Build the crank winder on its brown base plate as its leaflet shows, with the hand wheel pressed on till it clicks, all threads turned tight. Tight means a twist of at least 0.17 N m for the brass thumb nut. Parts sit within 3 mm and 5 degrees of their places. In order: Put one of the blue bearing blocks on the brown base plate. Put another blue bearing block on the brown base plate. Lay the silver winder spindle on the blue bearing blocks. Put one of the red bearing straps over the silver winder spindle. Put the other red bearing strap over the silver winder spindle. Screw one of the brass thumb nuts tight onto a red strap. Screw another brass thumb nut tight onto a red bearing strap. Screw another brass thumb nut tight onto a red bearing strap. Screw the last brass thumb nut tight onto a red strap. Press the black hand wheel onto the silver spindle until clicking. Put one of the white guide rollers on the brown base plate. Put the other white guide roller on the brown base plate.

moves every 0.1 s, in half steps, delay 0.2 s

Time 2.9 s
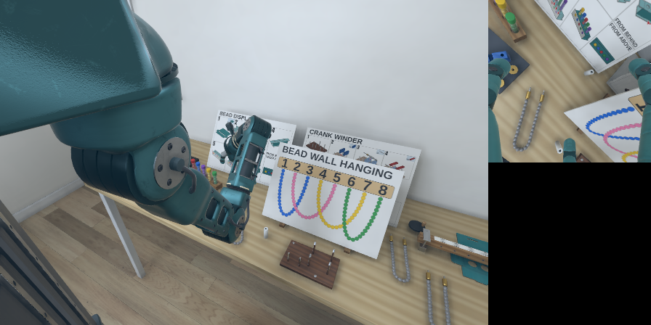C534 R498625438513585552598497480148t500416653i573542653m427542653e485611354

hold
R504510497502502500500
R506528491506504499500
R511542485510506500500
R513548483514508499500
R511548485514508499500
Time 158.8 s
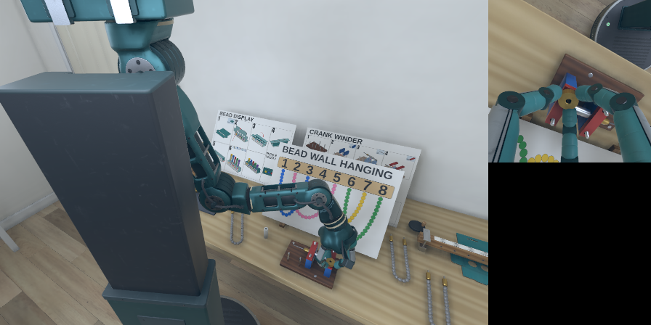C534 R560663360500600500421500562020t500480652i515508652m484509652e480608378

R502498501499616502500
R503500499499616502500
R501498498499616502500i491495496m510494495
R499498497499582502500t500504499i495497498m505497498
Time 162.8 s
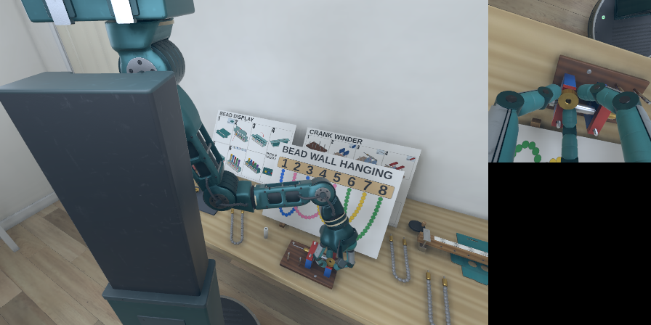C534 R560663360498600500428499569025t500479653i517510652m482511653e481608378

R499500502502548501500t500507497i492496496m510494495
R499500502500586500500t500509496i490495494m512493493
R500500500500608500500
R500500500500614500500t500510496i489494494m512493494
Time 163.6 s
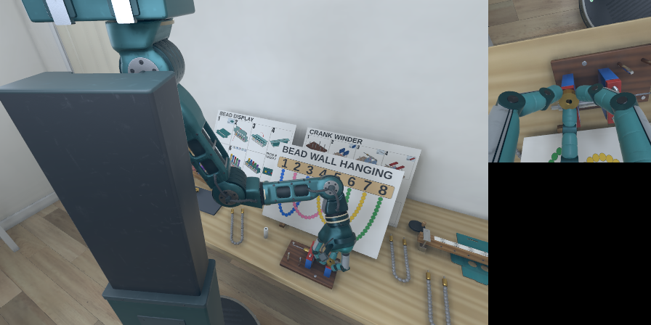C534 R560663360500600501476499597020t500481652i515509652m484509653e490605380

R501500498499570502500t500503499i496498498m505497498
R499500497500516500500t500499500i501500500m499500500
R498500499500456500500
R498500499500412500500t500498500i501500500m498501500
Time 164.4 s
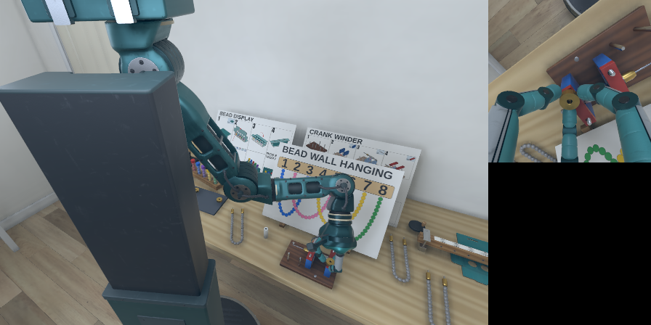C534 R560663360499600500496500600025t500479653i517510653m482511653e494603380

R500498500499386497500t500506500i495497500m506497500
R501498498499390497500m506497499
R501500498499428497500t500501500i495497500m506497499
R500500500501480498500t500503499i498499499m504498498
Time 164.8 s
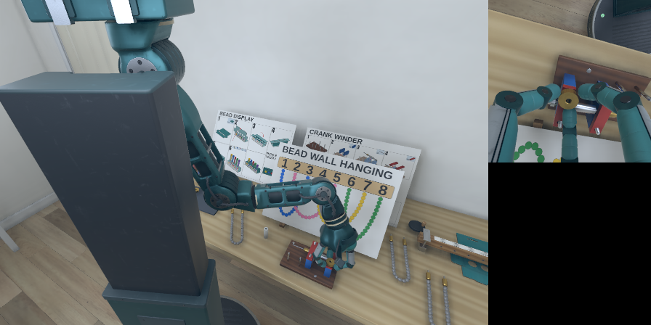C534 R560663360499600500423499564024t500479653i517510653m482510653e481608378

R499500502503538499500t500506497i494496496m508495496
R500500500503580499500t500510496i490494494m512493494
R500500500500604500500t500511495i489494494m513492493
R500500500500614500500
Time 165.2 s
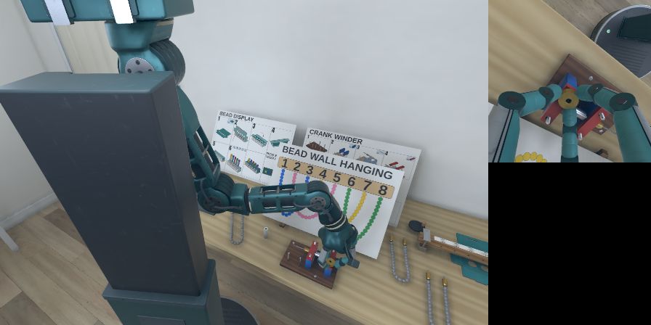C534 R560663360499600500412500548021t500480653i515509653m484509653e479609378

R500500500498616499500
R500500500499616502500
R501498498499616502500
R501498498499614502500t500509496m512493494
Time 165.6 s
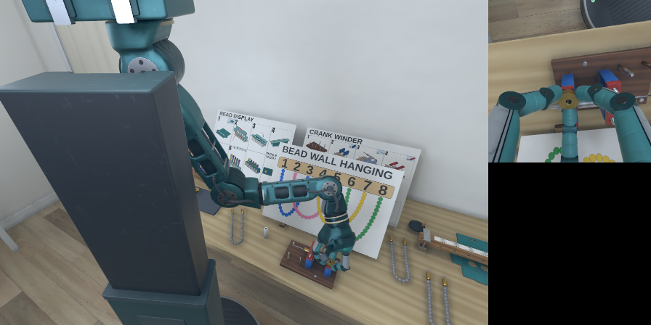C534 R560663360500600500472500596020t500481653i514508652m484509653e489605380

R501498498499580502500t500504498i495497498m506496497
R499498497500528500500t500499500i499500500m500500501
R499500497503468499500i501500500m499501500
R498500499503420499500t500498500i501501500m498501500
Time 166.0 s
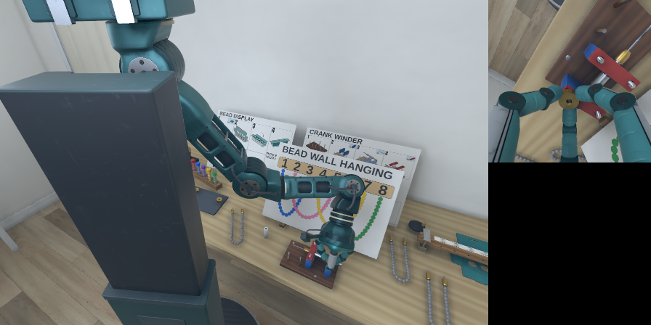C534 R560663360500600499544501590020t500481653i515509652m484509653e502597379

R498500499500392500500t500498500i501501499m498501499
R500500500498384499500t500496500i502501499m497502499
R499500502500382500500t500497500m497502499
R499500502501382498500t500501500i500500501m500500499
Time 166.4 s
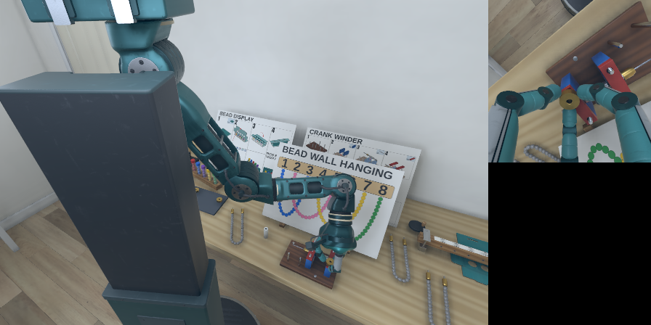C534 R560663360499600501512499599024t500479653i517510653m482510654e495602380

R500500500501386498500t500506500i497498501m504497500
R501500498499388497500i496498500m504498500
R501498498500418496500t500501499i495497499m504498500
R500498500502470497500i495497500
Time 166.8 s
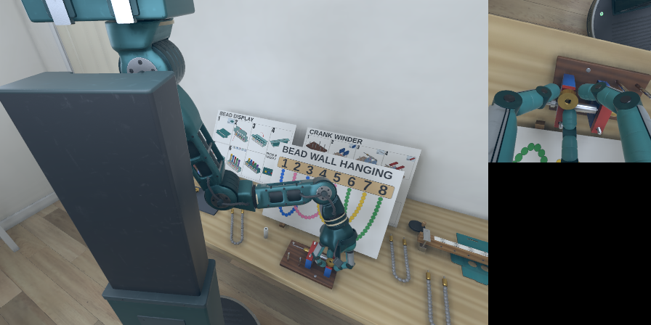C534 R560663360498600500426499568026t500478653i518510653m481511652e482608378

R499500502501526498500t500505498i496498498m505497498
R501500503500572500500t500509497i493496496m508495496
R502500501500602500500t500512496i490494493m512493493
R502500501500614500500m511493494
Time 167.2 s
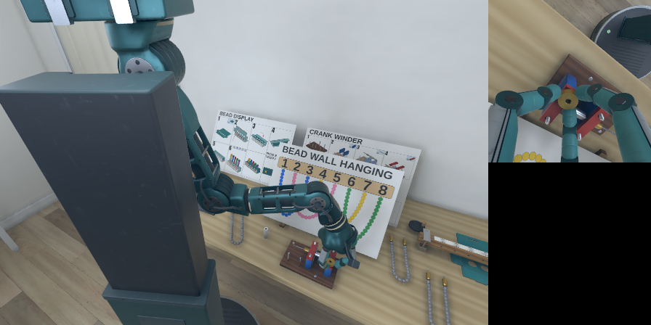C534 R560663359500600500409500541022t500479652i515509653m482510653e479609378

R502500501500616500500t500510496
R502500501500616500500i490494495
R502498501499618502500
R503498499499618502500
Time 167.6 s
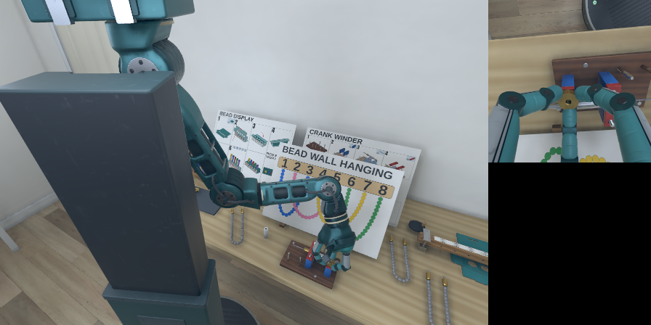C534 R560663360500600500467500594019t500481652i514508652m483510652e488606380

R501498498499596502500
R501498498499552502500
hold
hold
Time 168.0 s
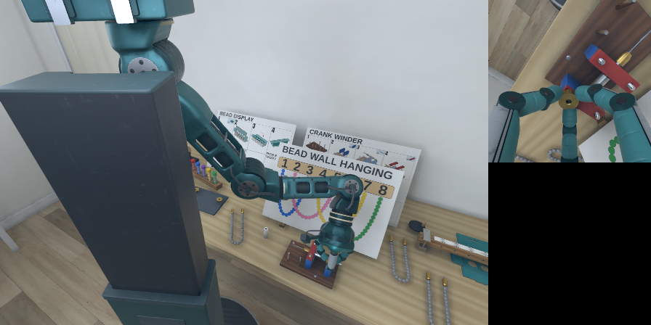C534 R560663360500600500538500593020t500481652i514508652m484510652e502598379

R501498498502492501500t500507498i492495496m509494496
R501500498502476501500t500503499i497498498m503498498
R501500498501440498500t500499500i501500500m499500500
R500500500501406498500
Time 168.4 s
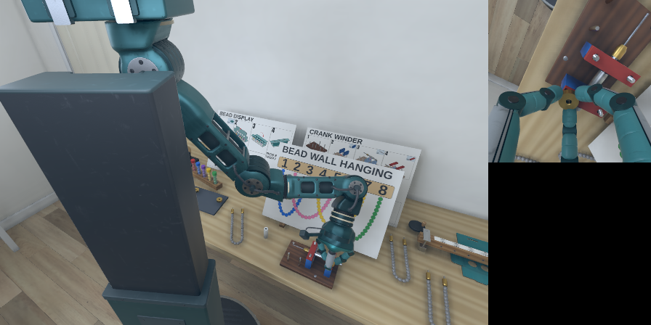C534 R560663360499600500548500588020t500481652i514508652m483510652e503597379

R500500500500388500500t500498500i501501500m498501500
R500500500498384499500t500498499i501501499m498501500
R498500499499384497500t500497499i502501499m497502500
R498500499501386498500t500504500i499500500m502499500
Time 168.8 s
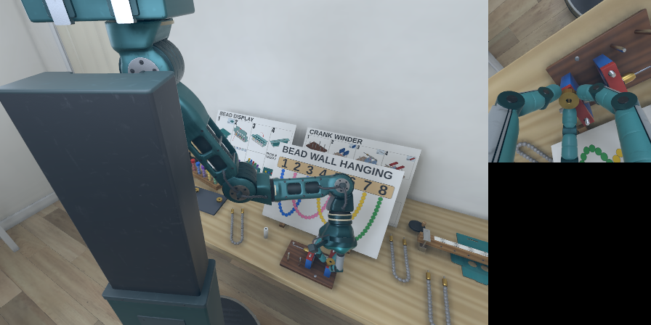C534 R560663360499600500492499600024t500479653i517510653m482510652e493603380

R498500499500388500500t500504500i501500500m504498500
R500500500499394497500
R500500500499438497500t500499500m504498500
R498500499500492500500t500503499i497498499m502499499
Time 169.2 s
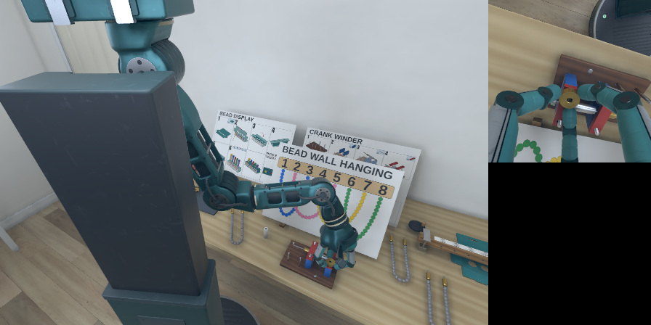C534 R560663360499600500421499561024t500480653i518510652m482510652e481608378

R497502501502548501500t500506498i492496497m507496496
R497502501502588501500t500505498i494497498m505497497
R500502500500608500500t500505498i495497498m505497497
R500502500499614502500t500506497i494497497m506497497
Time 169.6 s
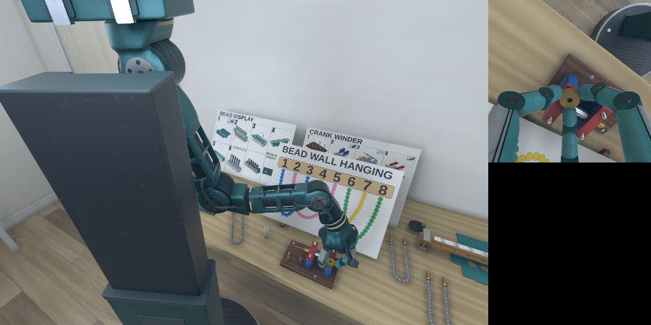C534 R560663360500600499410500544023t500481652i517510652m483510653e480609378

R499500502499616502500i493496497m507496497
R499500502500616500500t500507497i492495496m508495496
R500500500500616500500t500508497i491495496m509494495
R500500500500612500500t500507497i492495496m508495496
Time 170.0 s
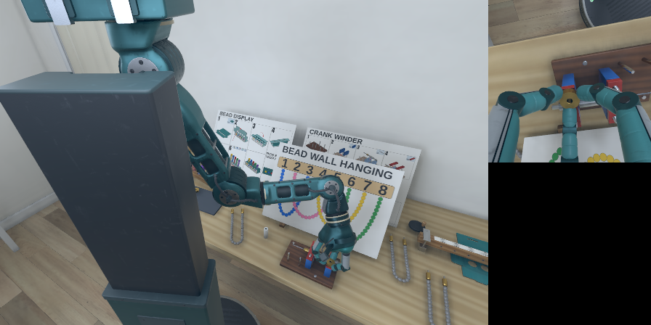C534 R560663360500600500476500597021t500481652i516509652m484509652e490605380

R498500499499570502500t500503499i497498499m503498499
R500498500499514502500t500499500i501500500m499500500
R499500502502456501500t500498500m499501500
R499500502502412501500t500498500i501501500m498501500
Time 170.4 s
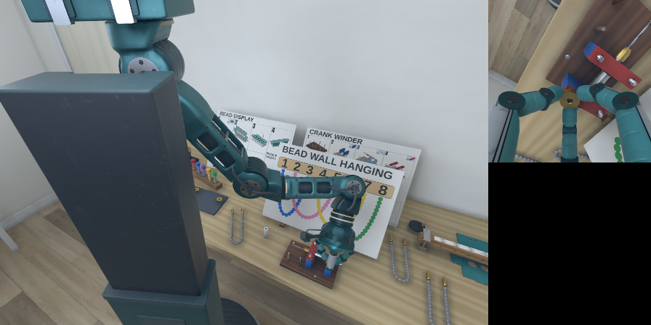C534 R560663360500600500546500589020t500482652i516509652m484509652e503597379

R497500501500390500500t500498500i502501500m498501500
R500498500499386497500t500498500
R500500500499384497500
R501500498501384498500t500501500i500500501m501500500
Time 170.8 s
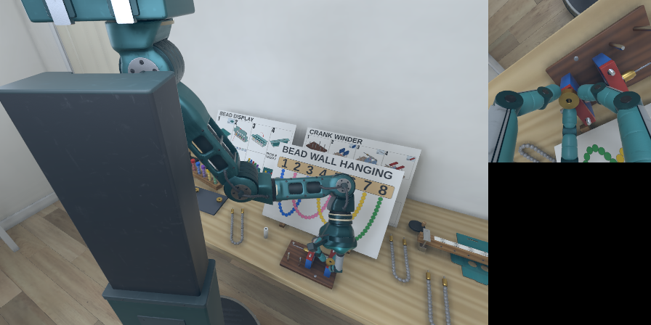C534 R560663360499600500496500600025t500479652i518510652m482510652e494603380

R498500499500386500500t500504500i497498500m504498500
R499498497499390497500i497498500
R501498498499428497500t500499500i496498500m504498500
R501500498499482497500t500499500i499499500m499500500
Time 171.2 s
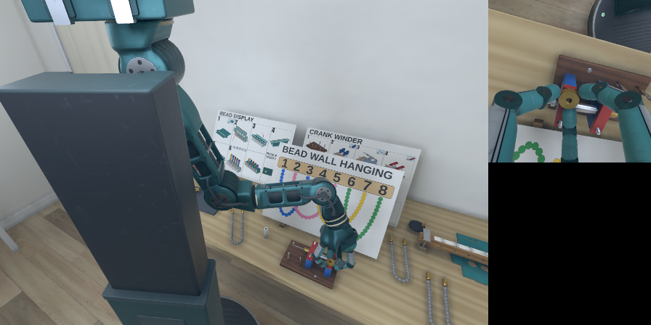C534 R560663360498600500423499564026t500479652i519511652m482510652e482608378

R500500500501538498500t500504499i496498499m505497498
R499502502502580501500t500508498i492496496m509495496
R502500501502604501500t500510496i489494494m512493494
R500500500500614500500
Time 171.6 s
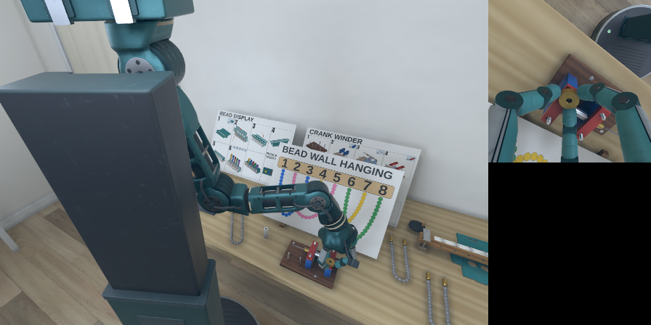C534 R560663360500600499409500542024t500479653i517510653m483510653e479609378

R500500500498616499500
R500500500499616502500i491495495
R500500500499616502500
R500500500499616502500
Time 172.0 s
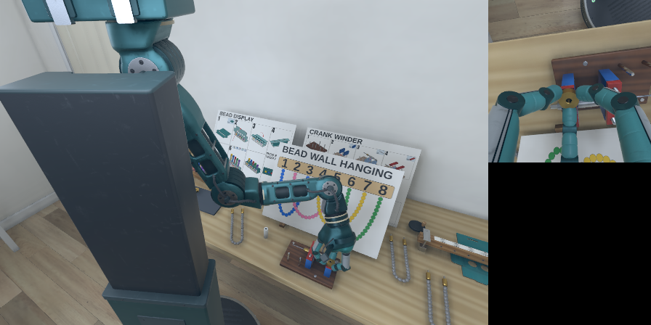C534 R560663360500600500462500593020t500481652i515509652m485509652e489605380

R498498499499586502500
R498498499502542501500t500507497i493496497m508495496
R498498499t500506498i494497498m507496497
R498498499500500500500t500507497i493496497m508496496
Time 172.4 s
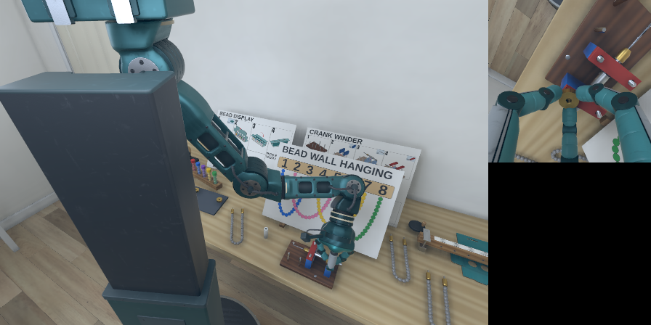C534 R560663360500600499546501589020t500481652i515509652m485509652e503597379

Rt500508497i492495496m509495496
Ri491495495m510494494
R498500499500494500500t500504499i496497498m505497498
R498500499500486500500t500499500i501500500m500500501
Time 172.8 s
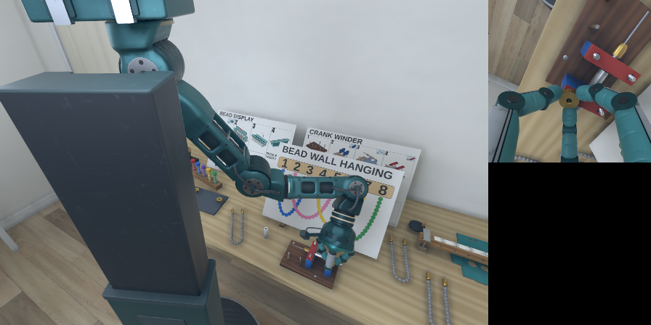C534 R560663360500600500550500586020t500481652i516509652m484509652e504596379

R498500499500456500500i501501500m499501500
R498500499500418500500t500498500i502501500m498501500
R497500501500392500500t500498500
R499500502501386498500t500497500i502501500m498501500
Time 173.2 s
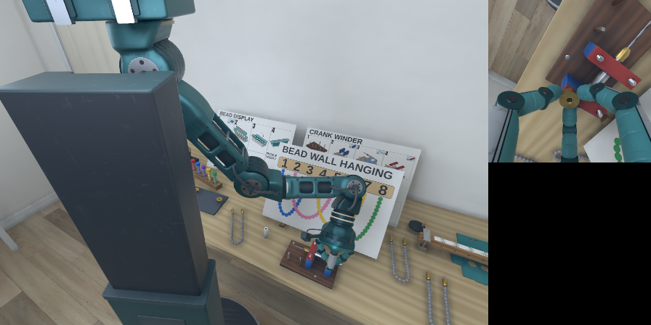C534 R560663360499600500537500593023t500480653i517510652m483510653e501598379

R500500500501384498500i502501500
R500498500501384498500t500501500i500500501m500500499
R500498500499386497500t500505500i496498500m505497500
R501500498499388497500
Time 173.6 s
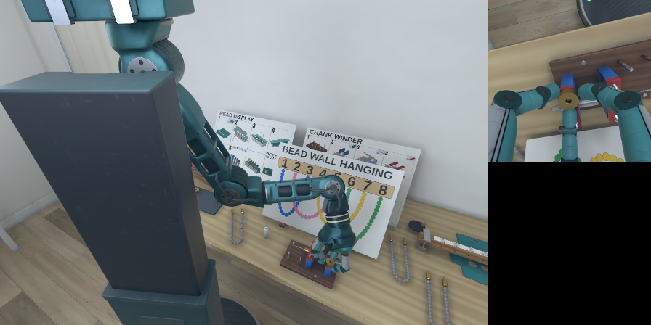C534 R560663360499600500460499592028t500477653i519511652m481511653e488606379

R501500498499418497500t500501500i495497500
R500500500501468498500i498499500m500500499
R500500500501526498500t500512494i486492492m516491491
R500500500500574500500t500524488i473485481m528484480
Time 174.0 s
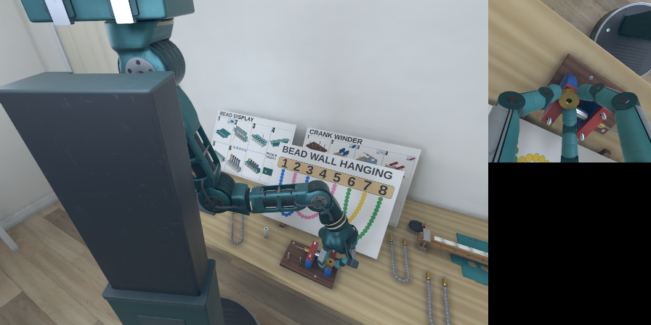C534 R560663360499600499408500540022t500480653i517510653m483510654e479609377

R502500501500602500500t500523488m528484481
R502498501500612500500i476486483
R502498501500614500500t500524486i473484480m530483478
R502498501500616500500t500527484i470483476m533481474
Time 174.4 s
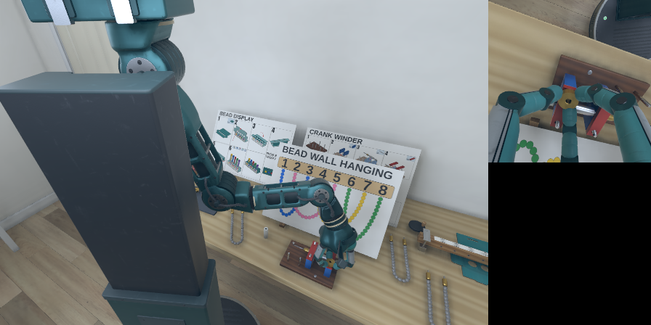C534 R560664360499600500425500567018t500481652i514508652m485509652e482608379

R503498499500618500500t500529482i467481473m536479470
R503498499499618502500
R501496498499596502500
R501496498499554502500
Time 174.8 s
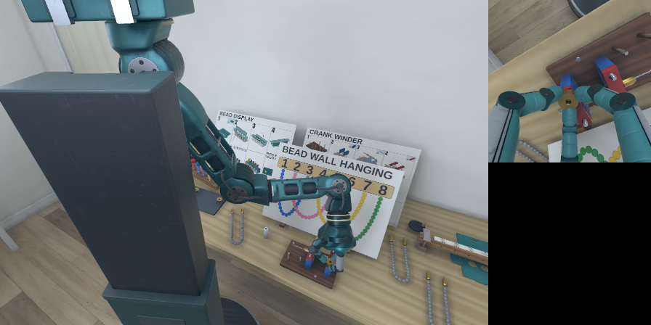C534 R560664360500600500508500600018t500482652i514508651m485509652e495602380

hold
R499496497502504501500
hold
hold
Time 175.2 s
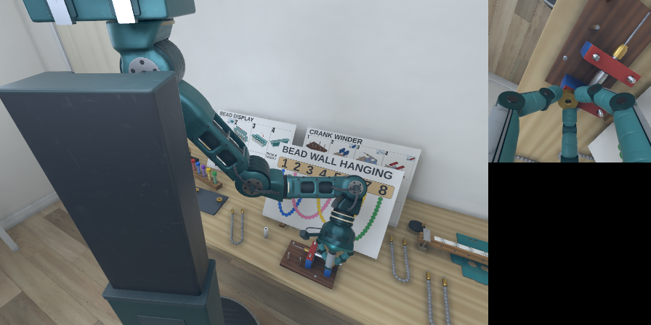C534 R560664360500600499549501587018t500481652i514508651m485509652e503597379

Rt500517492i481489488m522487487
Rt500502499i498499499m502499499
Rt500499500i501500500m499500500
Rt500499500i501501500m499501500
Rt500498499i501500499m499500499
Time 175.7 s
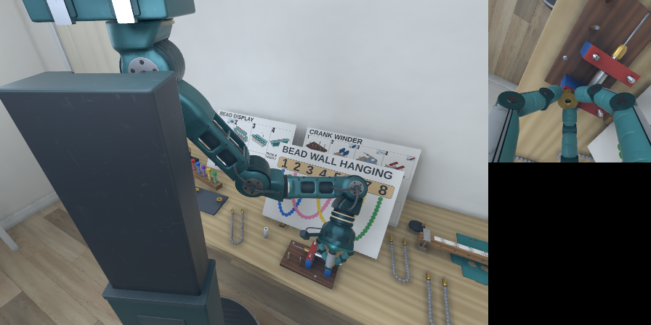C534 R560663360499600500549501587019t500481652i514508651m484509653e503597379

Rt500497500i501500499m499500499
Rt500498500i501500499m499501499
hold
hold
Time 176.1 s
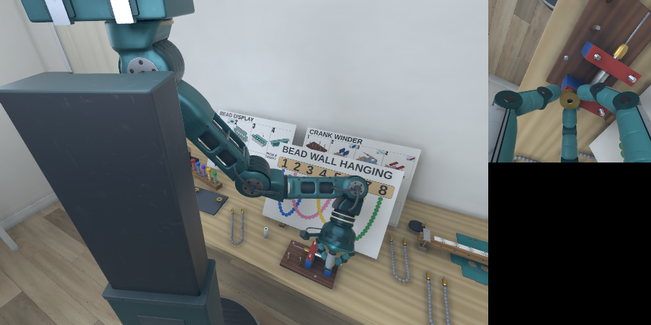C534 R560663360500600500550500587025t500478652i517510652m482510652e504597379

R500500500
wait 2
Rt500498500i503501500m497502500
R499492502i503502501
R500468504t500498500i503502501
R495448511501496498500i502501501
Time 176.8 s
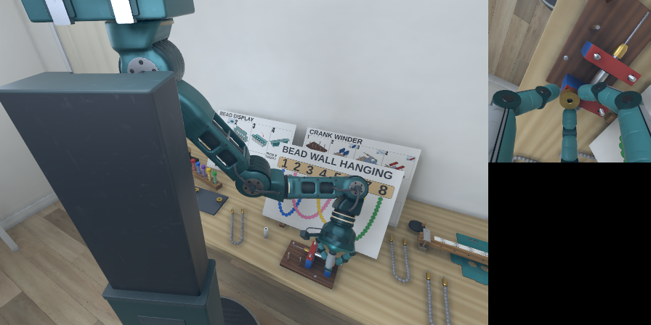C534 R560663360499600500550500587029t500477652i519511651m480512652e504596379

R483460542507484497500
R466488573513472494500i501501500
R451508594514464492500
R439514601515460491500
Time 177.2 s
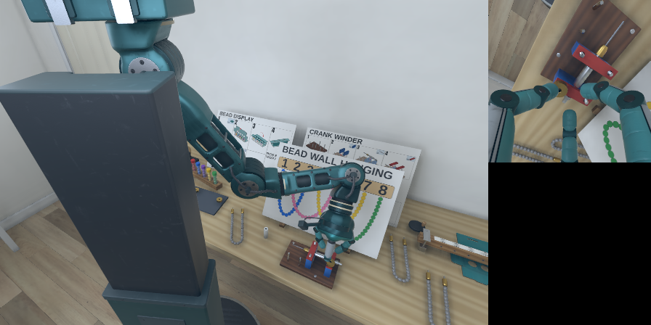C534 R558655365501600503544497590033t500475652i521512652m478513652e500599380

R431512599517458492500
R427506594516456493500
R425504590512454496500
R420502589509452496500
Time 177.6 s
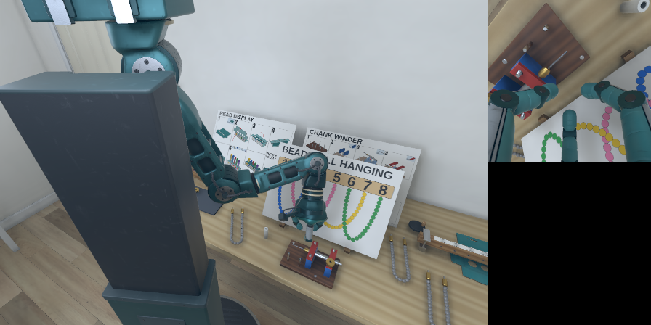C534 R546657387505599515515485598033t500475652i522512652m478513652e483607385

R418502586506450499500
R413502582503446502500
R407506574501446503500
R400508565500446504500
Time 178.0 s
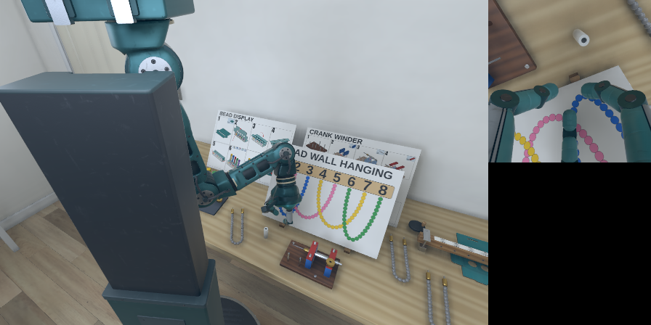C534 R529658405501598520480480596033t500475652i522513652m478513652e467612386

R395512547497448508500
R390518533495448511500
R390522518493448512500
R394522514491446511500
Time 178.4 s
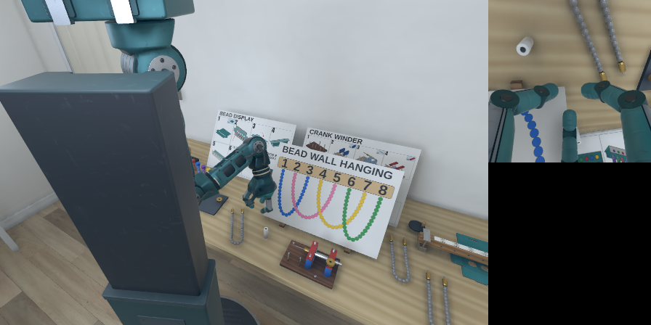C534 R507660418490598516446481582033t500475652i522513652m478513652e455613382

R414518521491444506500
R434514534494440499500
R453508549498440492500
R464504562502440489500
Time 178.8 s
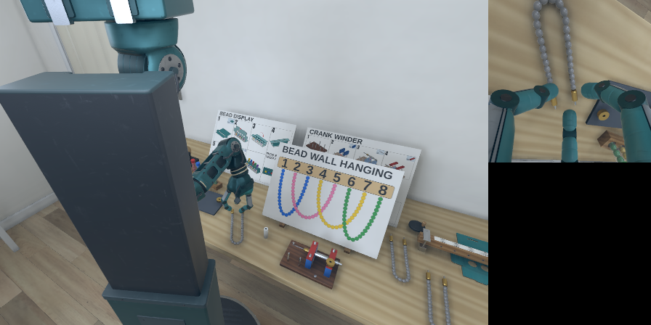C534 R487664422481598504419482555033t500475652i522513652m478513652e449612374

R464500569504442486500
R459498569507442485500
R454496563506444487500
R452498557506450487500
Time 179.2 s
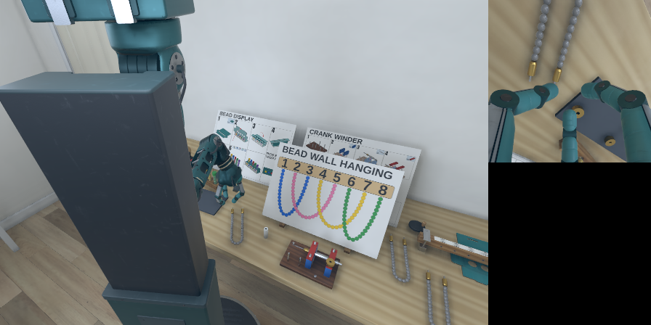C534 R480664433489599498403490520033t500475652i522513652m478513652e452613374

R460506546506462490500
R471518531505472496500
R485522517503486499500
R495520504
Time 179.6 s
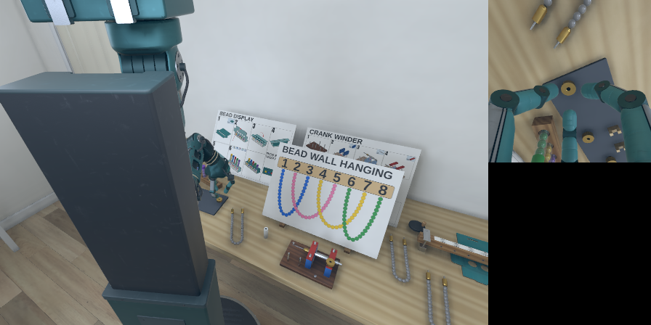C534 R470665445500600499402500482033t500475652i522513652m478513652e453613377

R501512498
hold
R500500500
hold
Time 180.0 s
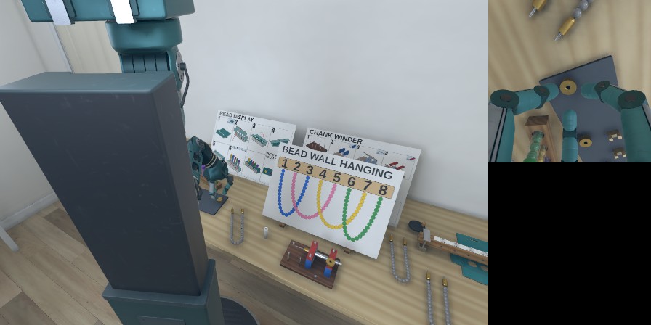C534 R469668447500600500402500478033t500475652i522513652m478513652e454613377

R500502500
R500514500
R501528498501498498500
R501534498
R500532500
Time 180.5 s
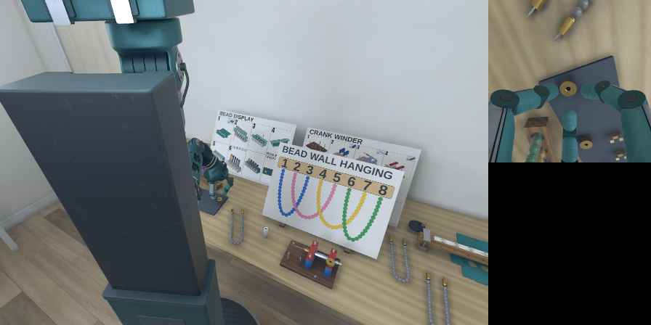C534 R469670447500600500402500478033t500475652i522513652m478513652e454613377

R500526500
R500518500
hold
R500502500
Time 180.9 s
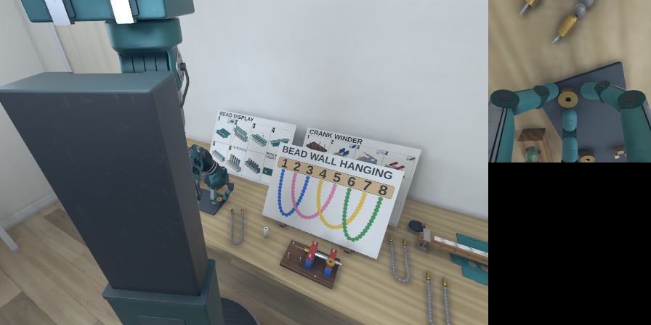C534 R469677447501600500403501477033t500475652i522513652m478513652e454613377

hold
Rt500504500i496498500m503498500
hold
Rm503498500
Rt500504500i496498500m504498500
Rt500504500i496498500
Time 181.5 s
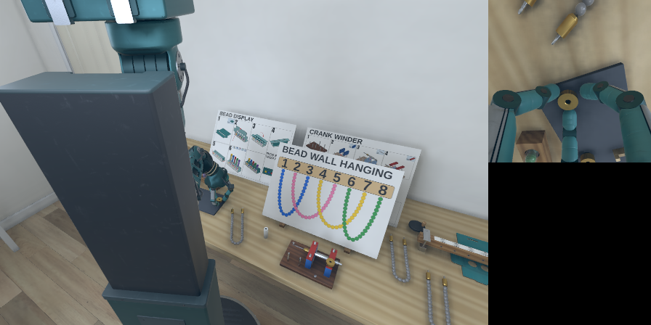C534 R469677447501600500403501477030t500477652i520512652m479512652e454613377

Rt500504500m504498500
Rt500498500i496498500m499500500
Rt500501499i499499499m502499499
Rt500505498i495497497m506496497
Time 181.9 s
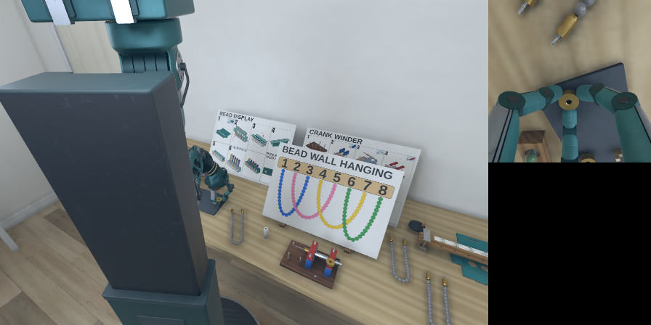C534 R469677447501600500403501478022t500481653i516509653m482510653e454613377

Rt500507498i494497497m508495497
Rt500505498i496497498m506496497
hold
hold
R502472504500502500500
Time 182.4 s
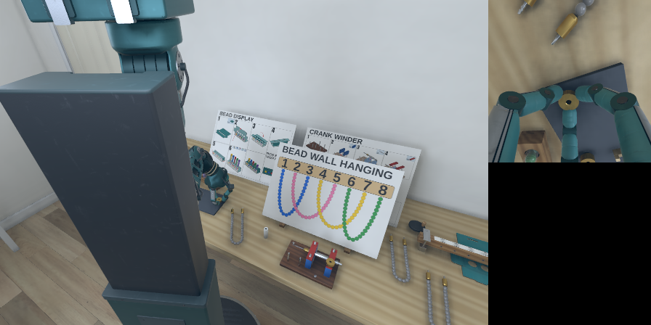C534 R469677447501600500403501478021t500481652i515509652m483510652e454613377

R506444509503504502500
R519422519510508504500
R532412525514514504500t500505498i495497497m506496497
R543402529521518504500i495497498
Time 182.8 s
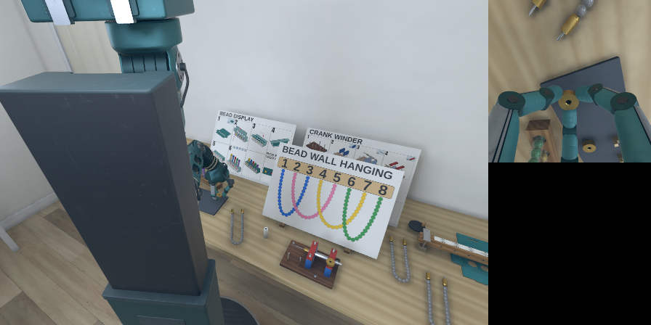C534 R470670448500600502402500480021t500481652i515509652m483510652e454613377

R548398525524518503500t500506498m507495497
R552396516524518503500i494496497m507495497
R554394508522518502500i493496497m508495497
R557396496522518499500t500506497m508495496
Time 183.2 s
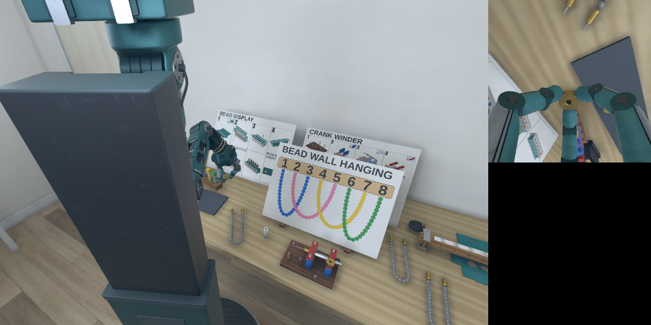C534 R479649453498598518400499492021t500481652i515509652m483510652e453613379

R562400487521518497500m508495496
R571412476518516494500m508494496
R582426467514516492500
R592446458508514491500
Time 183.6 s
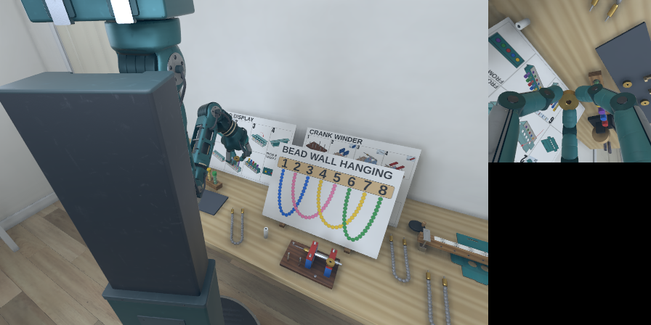C534 R490630453501595532400500503020t500481652i515508652m483510652e454613384

R601460452501514491500m507494497
R602472446495514490500
R601480440493514489500m507494497
R597486436491512487500m508494496
